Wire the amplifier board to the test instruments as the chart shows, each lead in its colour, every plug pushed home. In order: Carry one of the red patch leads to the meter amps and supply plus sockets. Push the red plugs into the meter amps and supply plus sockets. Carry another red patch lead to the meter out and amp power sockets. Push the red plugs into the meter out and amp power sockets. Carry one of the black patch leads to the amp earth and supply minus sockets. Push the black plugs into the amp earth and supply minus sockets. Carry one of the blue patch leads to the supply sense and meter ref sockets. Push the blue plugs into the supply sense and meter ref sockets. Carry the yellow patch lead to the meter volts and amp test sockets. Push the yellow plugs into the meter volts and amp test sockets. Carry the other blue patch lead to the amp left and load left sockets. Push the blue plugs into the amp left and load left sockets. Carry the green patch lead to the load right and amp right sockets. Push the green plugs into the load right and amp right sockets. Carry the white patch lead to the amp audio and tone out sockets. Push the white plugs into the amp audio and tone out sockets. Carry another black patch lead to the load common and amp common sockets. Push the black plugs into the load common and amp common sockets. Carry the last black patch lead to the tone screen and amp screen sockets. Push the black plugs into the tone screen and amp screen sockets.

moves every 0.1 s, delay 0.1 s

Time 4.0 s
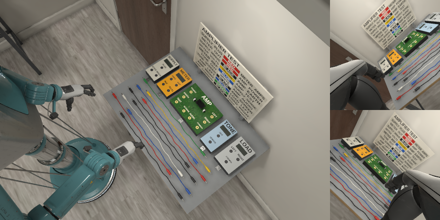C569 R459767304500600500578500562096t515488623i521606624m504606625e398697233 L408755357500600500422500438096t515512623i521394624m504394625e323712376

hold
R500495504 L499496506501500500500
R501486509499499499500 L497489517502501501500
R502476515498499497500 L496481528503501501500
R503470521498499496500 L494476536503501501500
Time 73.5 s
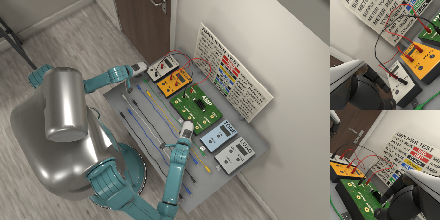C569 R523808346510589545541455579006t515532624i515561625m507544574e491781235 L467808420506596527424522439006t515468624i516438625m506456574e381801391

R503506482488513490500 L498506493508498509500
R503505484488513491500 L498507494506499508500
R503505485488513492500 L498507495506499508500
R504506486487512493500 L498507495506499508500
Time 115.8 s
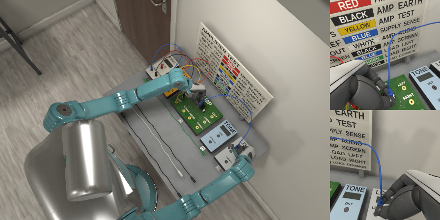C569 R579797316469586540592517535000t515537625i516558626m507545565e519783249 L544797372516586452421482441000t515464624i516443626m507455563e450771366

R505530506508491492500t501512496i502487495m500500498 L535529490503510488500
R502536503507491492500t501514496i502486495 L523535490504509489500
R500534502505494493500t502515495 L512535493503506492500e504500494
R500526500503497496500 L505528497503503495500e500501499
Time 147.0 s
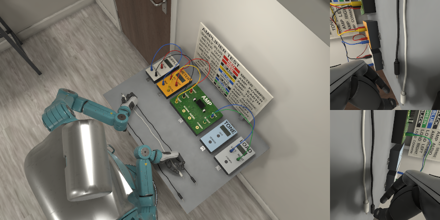C569 R514829297550555433580499559006t515532625i515562625m506544574e477803242 L443829395452556568419501442006t515468624i516439625m506457574e379787372

R499504500 L499504500
hold
hold
R502505498 L498504502
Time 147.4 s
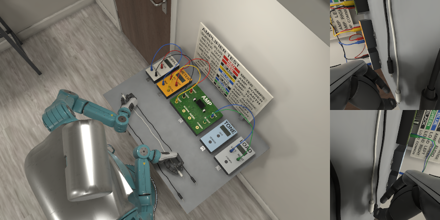C569 R514831297551553432580500559006t515532625i515562625m506544574e474803243 L442831395451553569419501442006t515468624i516439625m506457574e379787372

R503510495500501500500 L496509504499500501500
R502511495 L497510504
R502509498 L499509503
R501506500 L500507501
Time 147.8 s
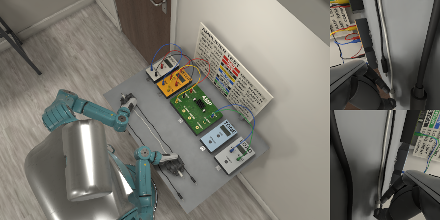C569 R515835295550553431581500559006t515532625i515562625m506544574e474804242 L441835397450553569419499442006t515468624i516439625m506457574e379787371

R500504500 L500505500
L500502500
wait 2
Rt501505500i501495500 Lt500495500i500504500
hold
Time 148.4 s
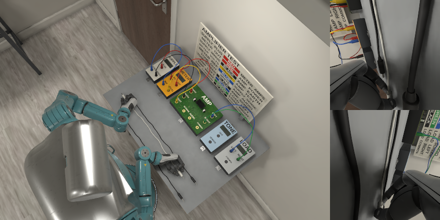C569 R515836295550553431581500559006t515532625i515562625m506544574e474803242 L441836397451553569419500442006t515468624i515439625m506457574e379788371

Rt501506500i501494500 Lt500495500
R500501499500500501500t500506500i501493500 Li501506500
Rt501504498i501494498 Lt501497499i501504499
R500502499t501508497i502490496m500500498 Lt501492497i501509497m500500498
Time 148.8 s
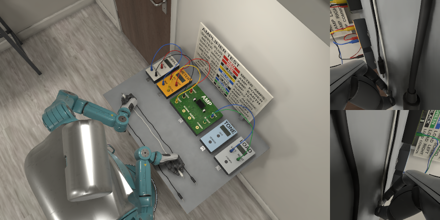C569 R515836295550553432581500559001t515536625i515559627m506544574e474804242 L441836397451553569419500442001t515465625i515440626m506457574e379788371

Rt502513495i503485494m500500497 Lt502487495i503513494m500500497
Ri503485494m500500497 Li502513495m500500497
Rt502513496m500500497 Li502514495m500500497
Rm500500497 Lm500500497
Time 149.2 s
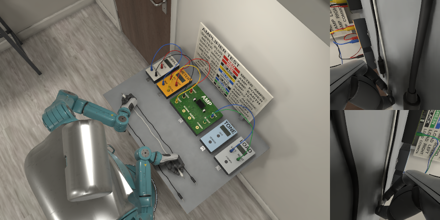C569 R515836295550553432581500559000t515537624i516559626m506544572e474804242 L441836397451553569419500442000t515463624i516441625m506457571e379788371

Ri502485495m500500497 Lm500500497
Rt501512496m500500497
Lm500500497
R501497500501500501500m500500497 L500497500499500499500
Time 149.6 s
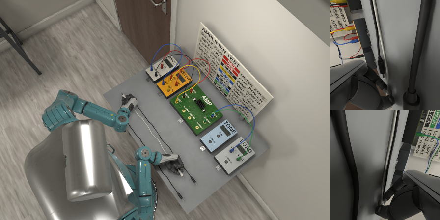C569 R515836295550553432581500559000t515538624i516559626m506544568e474804242 L441836397451553569419500442000t515463624i516441625m507456568e379788371

R503488501503500503500 L502488500497500498500m500500497
R508477504506501505500t501511496i502487495m500500497 L507476502494499496500t501490497i502511496m500500497
R513468508509501507500t501509497i502488496m500500497 L512468505490498494500t500494499i501507498e501489514
R519465512512501508500t501511496i502487495 L517465507488498492500t500492498i501508497m500499498e505488516
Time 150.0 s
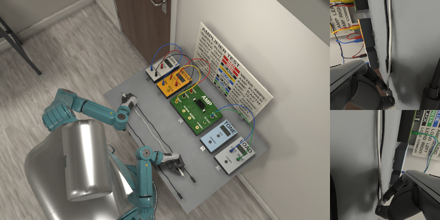C569 R516831296547558434581500559000t515537624i516558626m506544565e475804241 L442831397452558566419500442000t515463624i516442625m507456565e378786373

R523465515513502509500t502513495i502487495m500501498 L521465508486497490500t501490497i502510497
R526467517514503510500t502514495i502486495m500501499e519494519 L524467508485496490500t502489496i502511496
R527470517514503511500e525492520 L525470508485496490500t502487496i502512496
R527474517514504511500t502510497i502490497e529489519 L526474508486495490500t501489496i501511496
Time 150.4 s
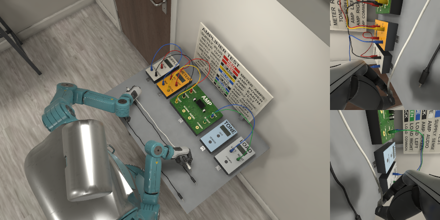C569 R525817303536576446583501556000t515536624i516558626m506545563e481802247 L451817399459576551421499438000t515464624i516442625m507455563e381782379

R527476517514504511500t501506498i501493498e528487518 L525476508486494490500t501493498i501507498
R527478517514505511500m500500501e529486517 L525478507485494491500t501495499i501506499m500500501
R526480516513505511500m500499502e528485515 L525480506485494491500i501506498
R525482516513506511500e526485514 L525483504486494491500m500500502
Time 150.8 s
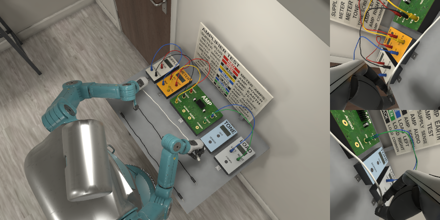C569 R536807311519590461586504551001t515536624i516558626m506545563e493797255 L462807402468590529426495433000t515464624i516442626m507455563e391782381

R525484515513506511500e524484512 L525484502486493491500
R524486515513506511500e521485510 L524486500486493491500
R523488514513506511500e519485508 L524488497486493491500
R522491514513505511500t501508498i501491497e518486505 L523490494486493490500
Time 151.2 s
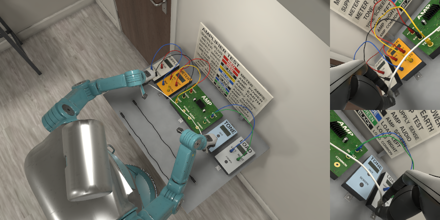C569 R546800318500598478589510545000t515536624i516558626m506544564e504790261 L473800402479598506432490427001t515464625i516442625m507455565e402783381

R522492514514505511500i501492497e518487503 L523492491486493490500
R521493513514505511500t501509498i501491497e517488501 L523494488486494490500
R520495513514505510500t502511497i502490497m500501499e515489499 L523495484486494490500
R519496513515504510500t502512496i502489496e514491496 L524496478486495489500
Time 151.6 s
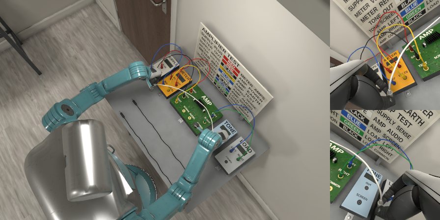C569 R554796325482598498590517540000t515536624i516558626m506544564e511784263 L484796397494598484438483424001t515464625i516442625m507455565e411784378

R518497513515502510500t501513496i502487496e513492495 L527497472487496488500
R517499512515500509500t501513496i502485495m500500499e512494493 L529499468488498488500
R515500511515499507500e511496490 L531500464489500488500
R511503511514497504500e509498488 L533503462492503488500
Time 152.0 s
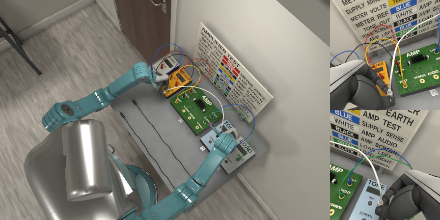C569 R562795332468593519588522542000t515537624i516558626m506545563e517780261 L496795386511593465439478424001t515464625i516442625m507455565e419788371

R509506510513494502500t502514495e507500487 L535506463495506488500
R506512508512491499500e505502485 L538512469497508489500e506504490
R504519507511489497500e503505483 L541519476500510489500t501492497e504500498
R503527506510489495500e499507484 L539526485503510489500t501490497i501508498m500500499e501498503
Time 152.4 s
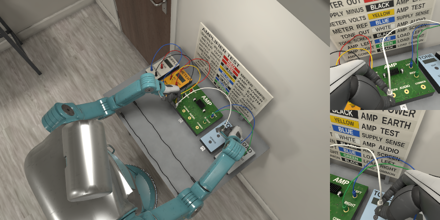C569 R566798337462586534582515555000t515537624i516558626m507545563e521780254 L515798369524586455428484432001t515464625i516442625m507455565e424791363

R502533504508491493500e496510487 L534532492504509489500t501490497i502509497e500500501
R501534502506493494500e496508487 L524533498504506491500t501489496i502512496
R501530500504496496500t501511497i502488496e497506490 L513530500503504494500t501488496i502513495m500500499
R500520500503499497500t501507498i501492497e497505494 L505521501503502497500i502513495
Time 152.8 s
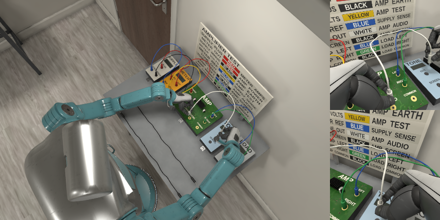C569 R567810339463585538576503565000t515537624i516558626m507545563e520782250 L527810365529585455420496440000t515463624i516442626m507455564e424791363

R499509500t501506498i501493497m500500501 L501510501t501490497i502511496
Ri501493498 Lt500494498i501507498
Rt501507498m500500502 Lt500495498i500505498
Lm500500501
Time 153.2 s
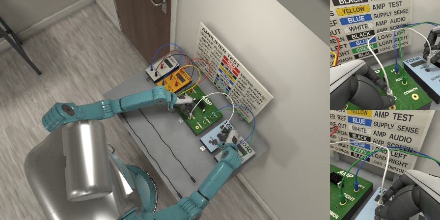C569 R567815339465585540575500566001t515536624i516558626m507545563e520784248 L529815366531585457419500442000t515464624i516442625m507455563e424792362

hold
R500500500
R500502500 L499502500
R499505500501500500500 L499505500501500499500
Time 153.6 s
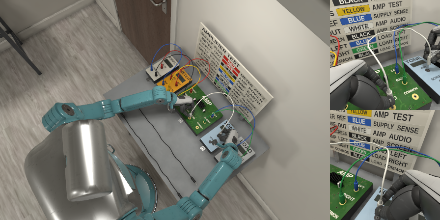C569 R567816339465585540575500566001t515536624i516558626m507545565e519784248 L528816366531585457419500442000t515464624i516441625m507455564e423792362

R499506500501500499500 L499507500502500498500
R500506500501500499500 L500507500
R500506500 L500506500
R499506499 L500506499
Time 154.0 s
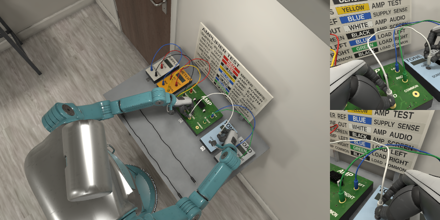C569 R567818339466584541575498566001t515536624i516558626m507545565e519785248 L528818366532585459419502442000t515464624i516441625m507455564e422793361

R499505500 L500505499
R500502500 L500502500
hold
hold
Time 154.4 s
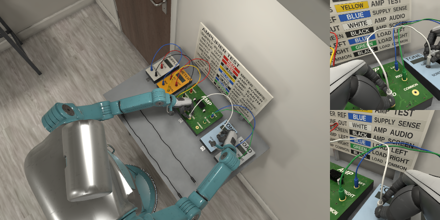C569 R566819339466584541575498566001t515536624i516558626m507545565e518785248 L528819365532585459419502442000t515464624i516441625m507455564e422793360

R500504500t501510497i502490496 L500504500t501491498i502509498
R500507500t501511497i502489496m500500499 L500506500i502510497
R499507500t501512496i502488496 L500507499t501489497i502511496m500500499
R499506500t501515495i502486495m500500498 L500506499500500501500t500487496i502514495
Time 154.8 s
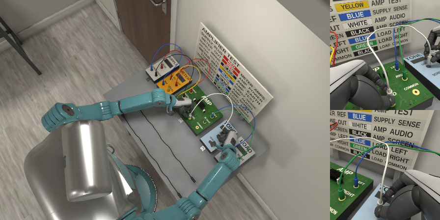C569 R567820339466584542575498566000t516536624i516558626m507545564e518785248 L528820365533585459419503441000t516463624i517442625m507455564e422793360

Rt501517494i503484494 Lt500485495i502515495
Rt501518493i503481492 L501502500t500483494i502517494
Rt501520492i503479491 Lt501481493i503519492
Rt502522491i504477490 Lt502479492i504521491
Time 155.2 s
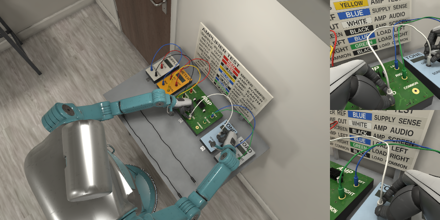C569 R566821339466584542575498566000t515537624i516557626m507545563e518785248 L528821365532585459419502441000t515463624i516442625m507455563e422794360

Rt501517494i501483493 Lt501484494i502516494
R500500501t501505498i497492497 L500501500t500495498i500505498
R500499501t501499500i499500500 L500499500t500501500i500499500
R501493501499500501500t501498500i499501500 L501492500499500501500t500501500i500499500
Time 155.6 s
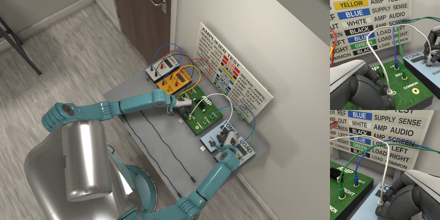C569 R566821339466584541575498566001t515536624i517558626m507545563e518785248 L528821365532585459419502441001t515464624i516441625m507455563e422794360

R501486502498500502500t501498500i499502500 L502486501498500501500t500502500i500498500
R501488502t501498500i499502499 L502488501i500498500
Rt501497500i500503500 L500495500499500500500t500503500i499497500
Rt500497500m500499504 Lm500500502
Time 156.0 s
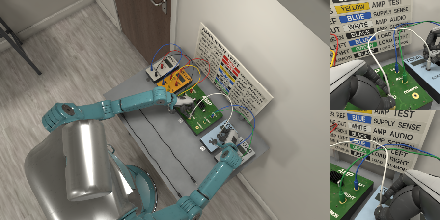C569 R567817339465585540575501566004t515534624i516560625m507545563e519784249 L529817366531585457419500441004t515466624i516439625m507455563e423792361

Li500499500m500501505
Rt500503500i500496500m500499511 Lt500497500i500503500m499501511
Rt499505500i500493499 Lt501495500i501506500
Rt500505500i501493499 Lt500495500
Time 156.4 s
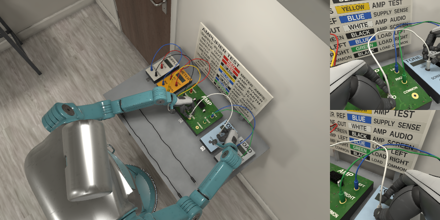C569 R567817339465585540575501566004t515533624i516560626m507543571e519783249 L529817365531585457419500441004t515467624i515439626m506457571e423792361

Rt500504500i501494500 Lt500495500i501506500
Rt500504500 Lt500496500i501506500
Rt500501499i500499499 Lt500499500i500503500
Rt501505498i501495497m500500498 Lt500496498i500505497m500500499
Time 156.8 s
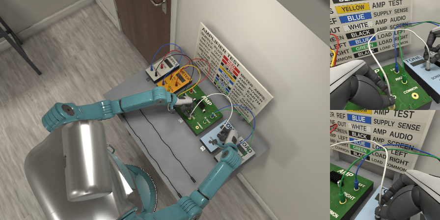C569 R567817339465585540575500566000t515537625i516555626m507544574e519783249 L529817365531585457419500441000t515463625i516444627m506456574e423792361

Rt501508497i501492496m500500497 Lt501489497i502511496m500500497
Rt501509497i501492497m500500497 L500501500t501488496i502512496
R499505499m500500497 L500506500i502511497m500500497
R500510499m500500497 L499511500m500500497
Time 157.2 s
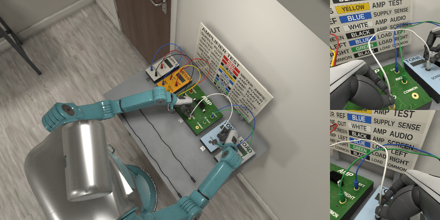C569 R567817339465585540575500566000t515537624i516554625m507544571e519784249 L529817366531584457419500441000t515462625i516446626m506456572e423792361

R500513498m500500497 L498514500m500500497
R500515498t500507498i501493498m500500497 L498516500t500489497m500500497
R499514498t499505499i501495499m500500497 L498515500
R498513498 L498512500t499491498i501509497m500500497
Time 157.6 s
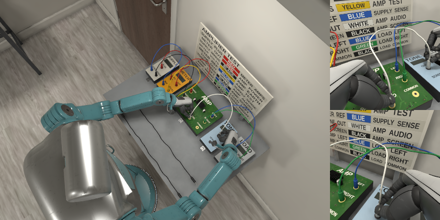C569 R567819339465584541575499566000t517537624i516554625m507544568e519784249 L529819366533584457419501441000t517462625i517446626m506456568e423793361

R498510498
hold
hold
R499505499i500495498m500500501 L499505500t499493497i500507497m500500501
R500501500t499500499i500500499m500500502 L500501500t499498499i500501499m500500504
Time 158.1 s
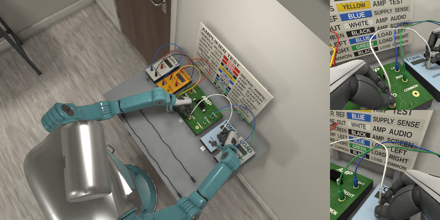C569 R567819339465584541576499566000t517538624i517555625m507544566e519784248 L528819366533584457419501441000t517462625i517445626m506456566e422793361

R500500500t498496500i499505500m500500504 L500500500t499504499i499496499m500500506
R500499499t499495500i499507500 L499499500t499505500i499493500m500500504
R500493494499500499500t499495501i499507501 L495493503501500501500t499506500i499493500m500500502
R500485489499499498500t499497501i499504501m499500502 L489485505502500501500t499503500m500500502
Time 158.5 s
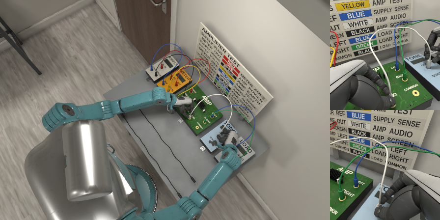C569 R567818338465585540575500566004t515533624i516561625m507544570e519784247 L527818366531585457419500441004t516467625i516440625m506456571e422793362

R495480482499497494500t500499500i500501500m499500502 L481480506506502501500i500499500m500500502
R488479477499495490500m500500502 L474479506510504501500m500500502
R483482476501493487500m500500502 L471482505513505500500m500500502
R481487477503491486500m500500502 L471486504514506499500m500500501
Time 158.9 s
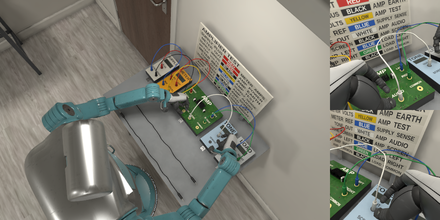C569 R563809329475589537570490570006t515532624i516562625m506544573e518787236 L517809369529590468416507446005t515468624i516438626m506456574e414792366

R480491478504490486500 L471491503515506498500
R480493478504491485500 L471494503515506498500
R478496477502493484500 L469496503516505500500
R477499477500496484500 L468498504517503501500
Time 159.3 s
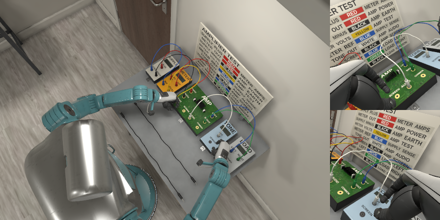C569 R556806320489591539558474577006t515532624i516562625m506544574e514790225 L506806371529594484413519455005t515468624i516438625m506456574e404792369

R477501478497499484500 L468501505517500503500
R478502480495502485500 L469503505517498505500
R480504482492505486500 L472504505516496507500
R482505485490508488500 L475505506515495508500
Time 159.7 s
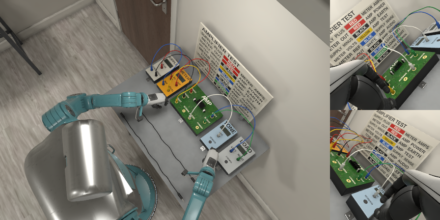C569 R547807310511593535551465579006t515532624i516562625m506544574e505793212 L492807374524597509412525460005t515468624i516438625m506456574e392791370

R485506487489509489500 L478507506513494508500
R487507488488510490500 L480507505512494508500
R488507489487510491500 L481507505511493509500
R489507491487510491500 L482507505511493510500
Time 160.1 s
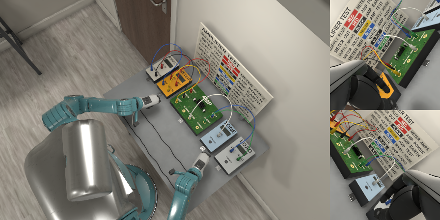C569 R542809304530594516556469577006t515532624i516562625m506544574e495797212 L482809377511595529413523457005t515468624i516438625m506456574e388792368

R490508492486510492500 L484508505510494510500
R490508492486510493500 L485508505509494510500
R491508493486510493500 L485509505509493510500
R492509493485510494500 L486510505509494510500
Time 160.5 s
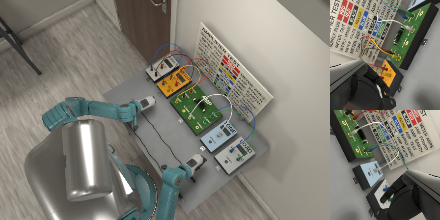C569 R538812299541591493564477573006t515532624i516562625m506544574e489801218 L474812380494590543414517451005t515468624i516438625m506456574e389793366

R492510493485510494500 L487511505509494511500e506501499
R492511494484509495500 L487511505509494511500
R493512494484508495500 L487512505509495511500
R493513494484508495500 L486513505509495512500
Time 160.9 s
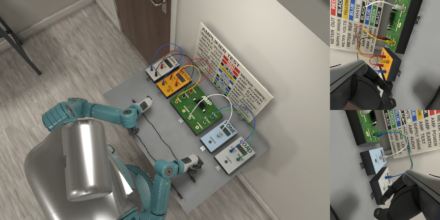C569 R534817295546581464573488567006t515532624i516562625m506544574e484803228 L467817383474580554417510445005t515468624i516438625m506456574e391794365

R493515493484507495500 L486515505509495512500
R492517493484506495500 L487517505509496512500
R493520493484505494500 L487519505510497512500
R493521493485504494500 L488521505510498512500e501505491
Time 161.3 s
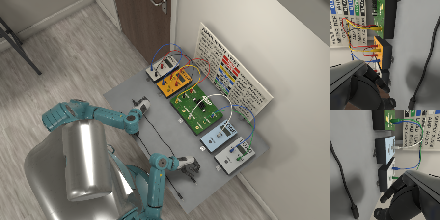C569 R531824291548565441579497561006t515532624i516562625m506544574e481803233 L460824385457565562419503441005t515468624i516438625m506456574e392795363

R495520495488502495500 L490520503508499510500e499507487
R496517496491501496500 L493517501506499507500e500506489
R498510498495500497500 L496510501504500504500
hold
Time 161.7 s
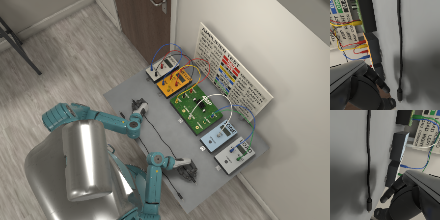C569 R529830289550553432580500560006t515532624i516562625m506544574e480804235 L457830386449554567420500440005t515468624i516438625m506456574e392797359

L500501500500500500500
hold
R500501499 L500501500
R501506498 L499505502
R503511497 L498510504500501500500
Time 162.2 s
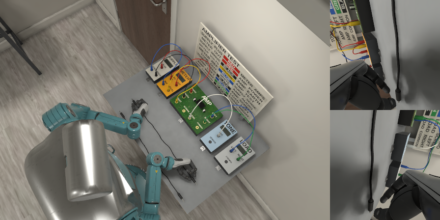C569 R529831289551553432580500560006t515532624i516562625m506544574e480804234 L457831386449553568420500440005t515468624i516438625m506456574e392797359

R503512497 L498511504
R502510497500500501500 L498509503
R500507498 L499507501
R500504500 L500505500
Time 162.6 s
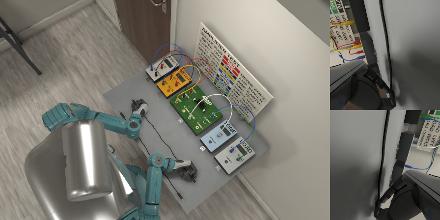C569 R531835287551553432580500560006t515532624i516562625m506544574e480804234 L456835388450553568419500441005t515468624i516438625m506456574e391797359

R500502501
hold
Rt500504499i500496499m500500499
Rt501508498i501492498m500500497
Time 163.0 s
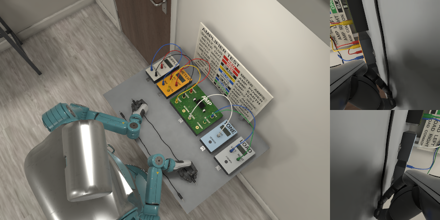C569 R531836287551553432580500560006t515532624i515562625m506544574e480804234 L456836388450553568419500441005t515468624i515439625m506456574e391797359

Rt501510497i501491497 Lt500497500i500503500
R499501500t501510497i502490497m500500497 Lt500495500i500505500
Rm500500497 Li501505500
Rm500500497 Lt500495500i501507500
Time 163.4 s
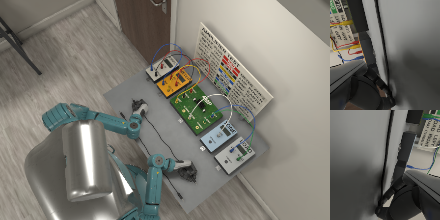C569 R531836287551553432580500560000t515537623i516559625m506544570e480804234 L456836388450553568419500441002t515465625i515440626m506456574e391797359

Ri502490497m500500497 Lt501497499i501505498
Rm500500497 L499502500t502492497i502510496m500500498
Rt501509497m500500497 Lt502488495i503514494m500500497
Lt501487496m500500497
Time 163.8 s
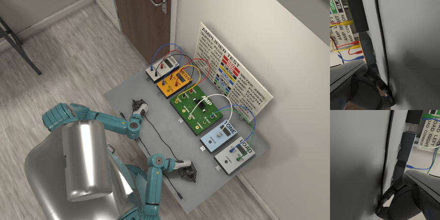C569 R531836287551553432580500560000t515537623i516559625m506544567e480804234 L456836388450553568419500441000t515464624i516441626m506456573e391797359

Ri501489496m500500497 Li502514495m500500497
Lm500500497
Lm500500497
Lm500500497
hold
